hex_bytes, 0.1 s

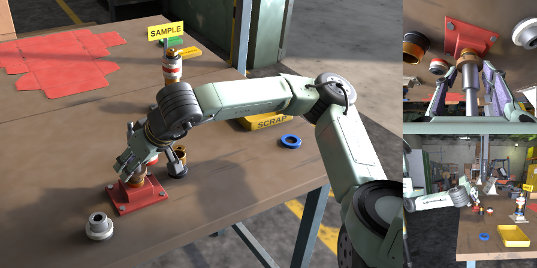R -136 594 707, -43 84 34, -67 -5 -74, 53. Camera 687, 1 58 81, 100 -2 0

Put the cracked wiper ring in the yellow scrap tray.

78080A7348008008009B6
